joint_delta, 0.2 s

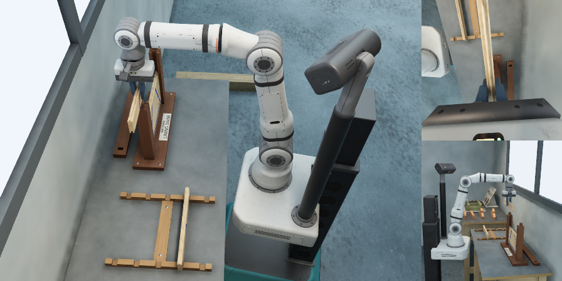R joints -6 7 84 0 89 87, 513 50 377, 0 1 -100, 99 16 0, 13. Torso joints 368. Base. Camera 109 902 1242, 13 -63 -76, -98 -21 1

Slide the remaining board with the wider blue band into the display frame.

R581518480495502419488 B500500500
